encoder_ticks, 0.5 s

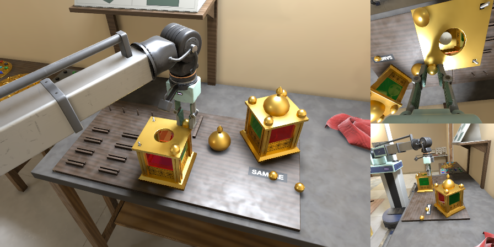R joints -59 94 149 149 0 -94 156, 441 646 174, 0 0 -100, -99 13 0, 24. Torso joints 662. Camera 628 131 659, -26 70 -67, 95 30 -6
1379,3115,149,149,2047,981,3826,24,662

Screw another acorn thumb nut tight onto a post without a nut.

1379,3114,149,149,2047,982,3732,39,662
